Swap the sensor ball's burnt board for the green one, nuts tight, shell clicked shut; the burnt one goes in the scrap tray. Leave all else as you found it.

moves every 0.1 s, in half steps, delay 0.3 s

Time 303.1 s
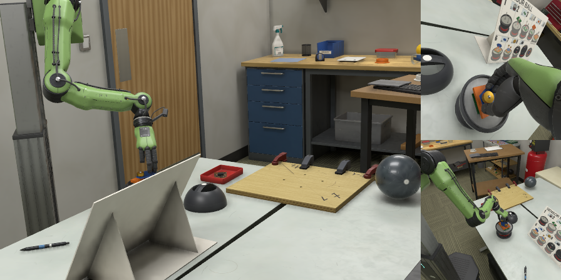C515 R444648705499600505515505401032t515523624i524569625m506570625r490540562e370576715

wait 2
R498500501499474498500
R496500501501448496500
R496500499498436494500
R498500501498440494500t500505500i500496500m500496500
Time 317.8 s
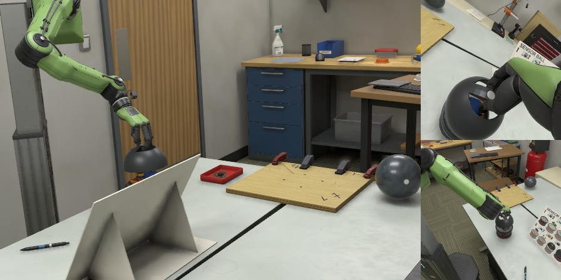C515 R439628700506600497569494428018t515530624i523563625m505563625r490542556e363543687

R500500500
hold
hold
R504520499501492502500
R505544496502484506500
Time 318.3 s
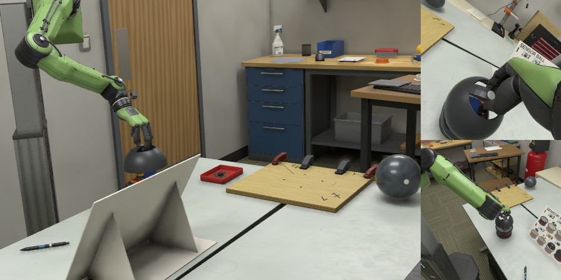C515 R439628700506600497569494428018t514530624i523562625m506564625r490543556e363543687

R505554496502484506500
R505550496501486504500
R506540498
R504530499501498502500
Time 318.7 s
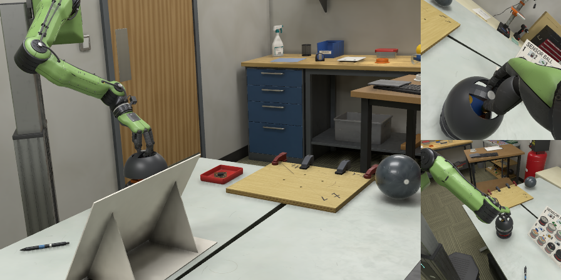C515 R439634700503600498574496433018t514530624i523562625m506564625r490543556e361548690

R502522499501500502500
R500518500
R500516500
R500522500501500502500
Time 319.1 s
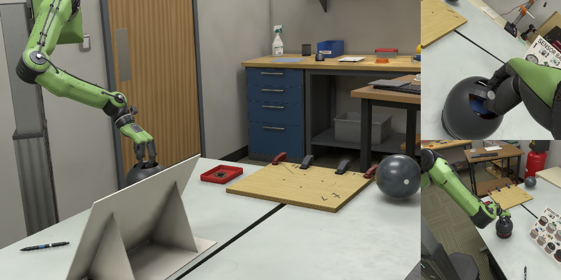C515 R440643699501600499578498437018t514530624i523562625m506564625r490543556e359556696

Rt505531487i498484494m500484493
hold
R501518497
R501518497
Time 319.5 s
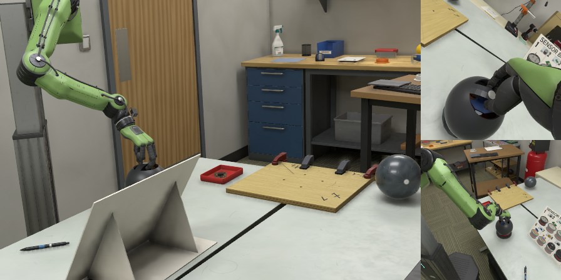C515 R440644700501600499578498437017t513531623i523563625m506564625r490543556e359559698

hold
R501512497
R501504497
R501498497500500500500
R502494499
R500494500
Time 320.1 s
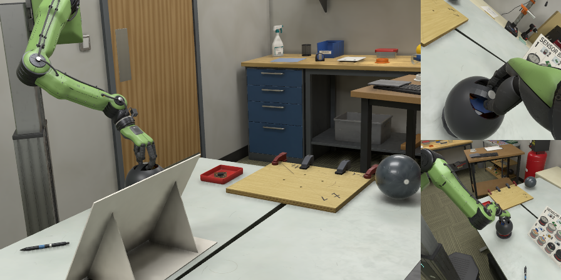C515 R440644699501600499578498437018t514531624i522563625m507564625r490543556e359559698

R500494500
hold
hold
R500498500
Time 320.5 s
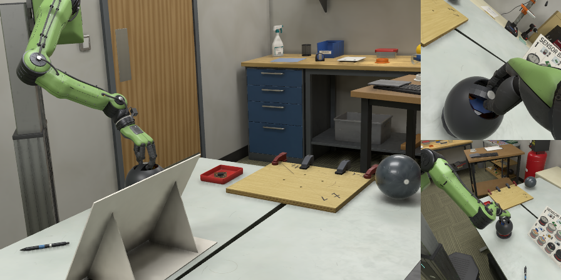C515 R440644699501600499578498437018t514530624i523563625m507564625r490543556e359558697

R502500499t503524491i499488496m498488495
R500500500t501508498i500496499m499496499
Rt500499500i500501500m500501500
Rt500498500i499502500m501502500
Rt500497500i499503500m501503500
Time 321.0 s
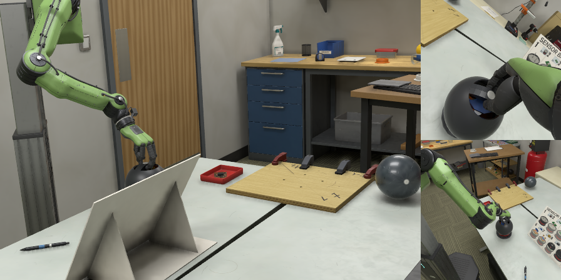C515 R440644699501600499578498437018t514530624i523563625m507564625r490543556e359558697

R500500500t500497500i500504500m501504500
Rt500491500i501509500m500508500r500498504
Rt501493500m499507500r500499505
Rr500499505
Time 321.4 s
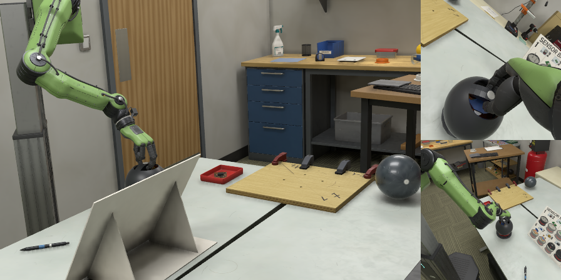C515 R440644699501600499578498437026t514526624i522566625m508568626r490543556e359558697

Rr500499505
Rr500499505
Rr500499504
hold
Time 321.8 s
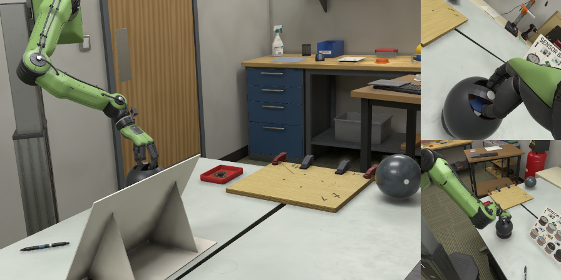C515 R440644699501600499578498437039t515520624i523574625m507574626r490541562e359558697

hold
R500498500
R500482500499500498500
R500466506
R507456525499500498500
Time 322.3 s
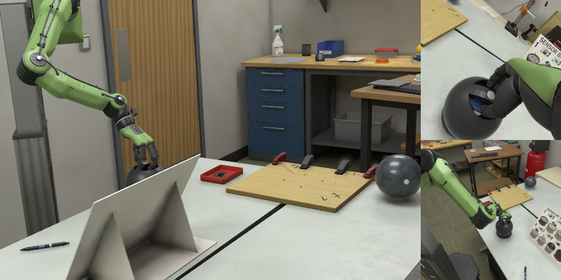C515 R440644699501600499578498437040t515519624i523574625m507574626r490540566e359558697

R515454548499500498500
R525454570497498499500
R529456583498498501500
R532458590501498502500
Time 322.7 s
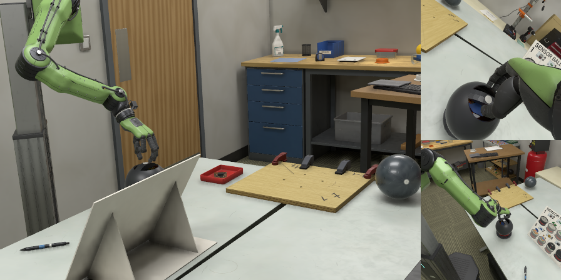C515 R441636702503600498578497437040t515519624i523574625m507574626r490540566e360554694

R533460586501498504500
R529466575504498505500
R521474558
R512486534503498501500
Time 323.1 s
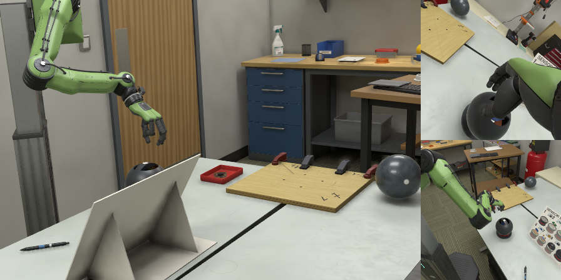C515 R448627720502600498579497438040t515519624i523574625m507574626r490540566e361563700

hold
hold
hold
R500500500
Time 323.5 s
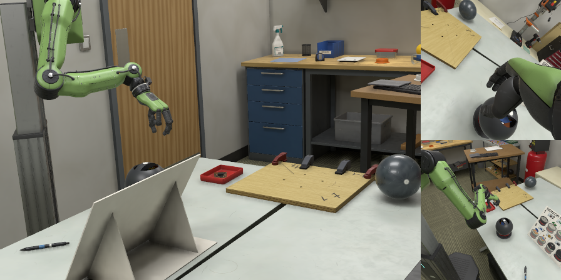C515 R452622730500600500579500439040t515519624i523574625m507574626r490540566e365573710

hold
hold
hold
hold
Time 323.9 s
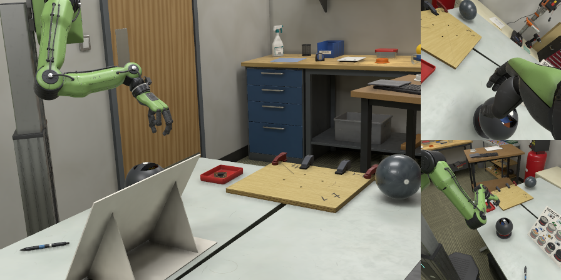C515 R451622730500600500579500439040t515519624i523574625m507574626r490540566e365573710

hold
hold
hold
hold
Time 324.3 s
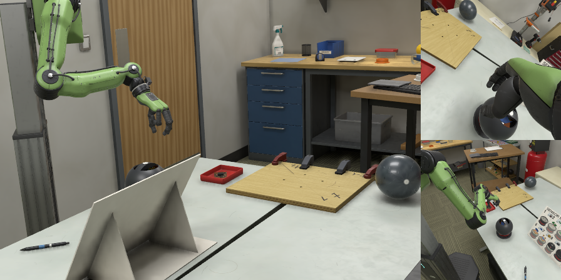C515 R451622730500600500579500439040t515519624i523574625m507574626r490540566e365573710

hold
hold
hold
hold
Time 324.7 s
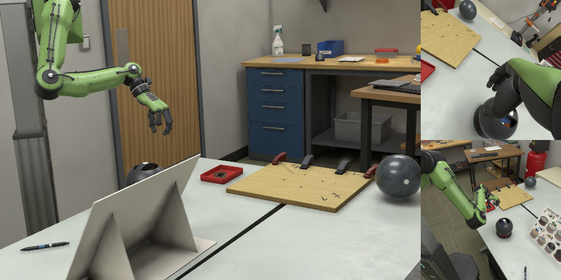C515 R451622730500600500579500439040t515519624i523574625m507574626r490540566e365573710

done
